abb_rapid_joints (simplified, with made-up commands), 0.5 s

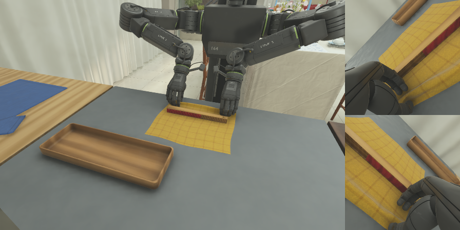R joints 103 47 -123 133 40 -71 103, 449 -149 13, 2 0 -100, 100 -6 2, 30, tips 12 16 105, 18 59 105, 3 59 105, -11 59 102, -23 61 92. L joints 105 23 -122 123 46 -70 111, 459 34 12, 3 0 -100, -100 5 -3, 19, tips 13 -27 103, 18 -57 105, 4 -59 105, -10 -57 102, -23 -59 92. Torso joints 588. Base. Camera 1111 38 403, -79 -26 -55, -31 95 0
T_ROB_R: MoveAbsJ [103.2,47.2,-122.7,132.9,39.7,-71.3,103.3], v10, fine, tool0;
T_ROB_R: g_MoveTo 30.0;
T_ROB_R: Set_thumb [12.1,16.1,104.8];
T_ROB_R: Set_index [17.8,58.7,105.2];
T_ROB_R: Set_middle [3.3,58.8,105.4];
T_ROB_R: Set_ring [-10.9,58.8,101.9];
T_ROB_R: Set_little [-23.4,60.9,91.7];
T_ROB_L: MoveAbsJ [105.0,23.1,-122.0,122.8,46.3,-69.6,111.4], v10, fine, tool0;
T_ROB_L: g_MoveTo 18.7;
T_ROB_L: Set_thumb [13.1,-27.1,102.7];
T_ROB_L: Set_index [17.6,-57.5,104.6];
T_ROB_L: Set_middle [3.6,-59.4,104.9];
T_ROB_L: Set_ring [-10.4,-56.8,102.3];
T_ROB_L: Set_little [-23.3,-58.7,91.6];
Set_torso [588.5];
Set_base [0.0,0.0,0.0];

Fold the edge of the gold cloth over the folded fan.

T_ROB_R: MoveAbsJ [103.0,47.2,-122.8,132.9,39.2,-71.4,103.5], v10, fine, tool0;
T_ROB_R: g_MoveTo 5.5;
T_ROB_R: Set_thumb [13.9,34.0,100.8];
T_ROB_R: Set_index [17.8,49.4,103.5];
T_ROB_R: Set_middle [3.3,52.3,103.6];
T_ROB_R: Set_ring [-11.0,51.3,101.9];
T_ROB_R: Set_little [-23.6,52.7,91.8];
T_ROB_L: MoveAbsJ [105.0,23.1,-122.0,122.9,46.1,-69.7,111.5], v10, fine, tool0;
T_ROB_L: g_MoveTo 1.7;
T_ROB_L: Set_thumb [13.8,-37.1,100.2];
T_ROB_L: Set_index [17.6,-49.9,103.1];
T_ROB_L: Set_middle [3.6,-53.4,103.3];
T_ROB_L: Set_ring [-10.4,-52.9,102.3];
T_ROB_L: Set_little [-23.4,-54.2,91.7];
Set_base [0.1,-0.1,0.0];
